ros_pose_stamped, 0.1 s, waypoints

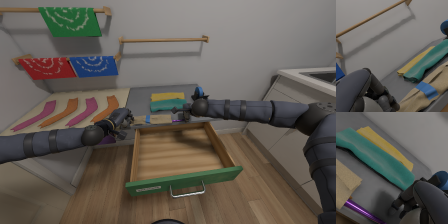R 627 -101 814, 17 2 -98, 98 10 17, 15, tips 15 23 124, 15 64 126, 6 43 73, -10 42 63, -22 40 57. L 576 190 849, 55 -23 -81, -79 18 -59, 0, tips 21 -44 80, 17 -46 124, 7 -43 75, -10 -40 66, -22 -39 60. Base. Head 0 39. Camera 136 0 1256, 78 0 -63, 0 -100 0
right_pose: {position: {x: 0.6272, y: -0.1015, z: 0.8139}, orientation: {x: 0.669, y: 0.738, z: 0.066, w: 0.056}}
right_gripper: {position: 0.0152}
right_thumb: {thumb_x: 0.0146, thumb_y: 0.0232, thumb_z: 0.1240}
right_index: {index_x: 0.0152, index_y: 0.0639, index_z: 0.1261}
right_middle: {middle_x: 0.0064, middle_y: 0.0430, middle_z: 0.0726}
right_ring: {ring_x: -0.0103, ring_y: 0.0415, ring_z: 0.0631}
right_little: {little_x: -0.0218, little_y: 0.0401, little_z: 0.0569}
left_pose: {position: {x: 0.5763, y: 0.1900, z: 0.8487}, orientation: {x: -0.582, y: 0.751, z: -0.271, w: 0.154}}
left_gripper: {position: 0.0000}
left_thumb: {thumb_x: 0.0209, thumb_y: -0.0438, thumb_z: 0.0804}
left_index: {index_x: 0.0174, index_y: -0.0464, index_z: 0.1240}
left_middle: {middle_x: 0.0065, middle_y: -0.0435, middle_z: 0.0745}
left_ring: {ring_x: -0.0099, ring_y: -0.0403, ring_z: 0.0658}
left_little: {little_x: -0.0222, little_y: -0.0390, little_z: 0.0598}
base: {forward: 0.0000, left: 0.0000, turn_left: 0.000}
head: {pan: -0.001, tilt: 0.681}

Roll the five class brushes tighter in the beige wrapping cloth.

right_pose: {position: {x: 0.6264, y: -0.1006, z: 0.8153}, orientation: {x: 0.669, y: 0.738, z: 0.067, w: 0.057}}
right_gripper: {position: 0.0067}
right_thumb: {thumb_x: 0.0155, thumb_y: 0.0316, thumb_z: 0.1246}
right_index: {index_x: 0.0150, index_y: 0.0630, index_z: 0.1259}
right_middle: {middle_x: 0.0063, middle_y: 0.0431, middle_z: 0.0739}
right_ring: {ring_x: -0.0104, ring_y: 0.0406, ring_z: 0.0637}
right_little: {little_x: -0.0217, little_y: 0.0399, little_z: 0.0584}
left_pose: {position: {x: 0.5760, y: 0.1903, z: 0.8488}, orientation: {x: -0.581, y: 0.750, z: -0.274, w: 0.158}}
left_thumb: {thumb_x: 0.0214, thumb_y: -0.0441, thumb_z: 0.0811}
left_index: {index_x: 0.0169, index_y: -0.0472, index_z: 0.1245}
left_middle: {middle_x: 0.0066, middle_y: -0.0435, middle_z: 0.0745}
left_ring: {ring_x: -0.0099, ring_y: -0.0403, ring_z: 0.0657}
left_little: {little_x: -0.0226, little_y: -0.0391, little_z: 0.0599}
base: {forward: -0.0005, left: 0.0000, turn_left: -0.001}
head: {pan: -0.013, tilt: 0.677}
